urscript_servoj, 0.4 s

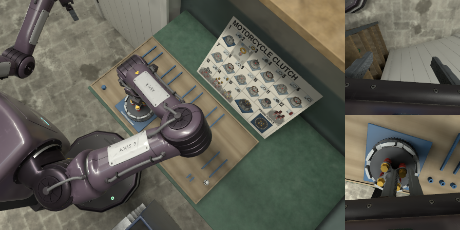R joints 108 33 -127 116 -59 2 -22, 404 -143 111, 0 0 -100, 18 -98 0, 19. L joints 25 11 9 86 15 -114 -57, 545 370 127, 0 1 -100, 50 87 0, 110. Torso joints 829. Base. Camera 221 -412 1056, 21 15 -97, 60 -80 1
servoj([1.8923, 0.5838, -2.2239, 2.0225, -1.0370, 0.0426, -0.3855]) # right
rq_move(211) # right
servoj([0.4447, 0.1998, 0.1537, 1.5047, 0.2668, -1.9857, -0.9945]) # left
rq_move(0) # left
set_torso([0.829])
set_base([0.000, 0.000, 0.0000])

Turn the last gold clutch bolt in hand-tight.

servoj([1.9116, 0.5719, -2.2469, 2.0273, -1.0177, 0.0500, -1.3050]) # right
